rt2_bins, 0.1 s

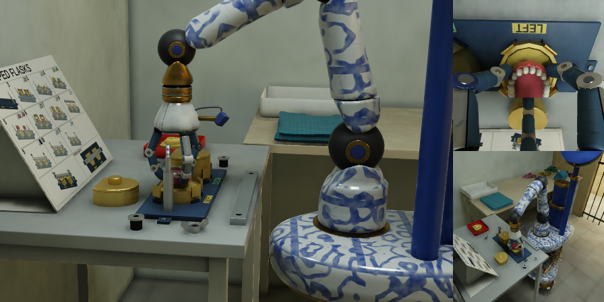R 420 52 64, -1 0 -100, 52 85 0, 50, tips 0 -33 146, 29 17 147, -28 16 147. Base. Camera 222 1305 420, 8 -97 -24, -100 -8 2

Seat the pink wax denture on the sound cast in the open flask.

0 128 128 126 128 128 128 191 128 128 128 128 128 128 128 128 128 128 128 128
